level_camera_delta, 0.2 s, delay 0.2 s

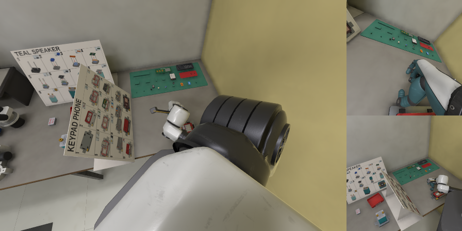R -23 659 385, -19 98 4, 9 -2 100, 31, tips 16 15 108, 16 79 108, 6 44 74, -10 40 66, -21 39 60. Base. Head -50 60. Camera 684, 0 87 50, 100 0 0

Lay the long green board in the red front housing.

R499500501500500500500t499500500i499499500m500500500r500500500l500500500 B509507595 E500500
